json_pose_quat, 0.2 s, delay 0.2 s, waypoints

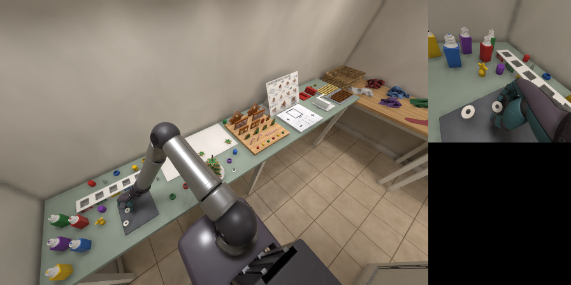R 484 371 24, -24 28 -93, 77 64 0, 19, tips 15 22 124, 16 70 125, 6 43 73, -10 40 65, -21 39 59. Base. Camera 8 113 890, 55 -36 -76, -55 -84 0
{"arm": {"position": [0.484, 0.371, 0.024], "rotation": [0.171, -0.415, -0.890, -0.080], "gripper": 0.019, "thumb": [0.015, 0.022, 0.124], "index": [0.016, 0.070, 0.125], "middle": [0.006, 0.043, 0.073], "ring": [-0.010, 0.040, 0.065], "little": [-0.021, 0.039, 0.059]}, "base": [0.000, 0.000, 0.000]}

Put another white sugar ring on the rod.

{"arm": {"rotation": [0.170, -0.416, -0.890, -0.078], "gripper": 0.022, "thumb": [0.015, 0.021, 0.125], "index": [0.015, 0.072, 0.125], "middle": [0.006, 0.043, 0.074], "ring": [-0.010, 0.041, 0.066]}}
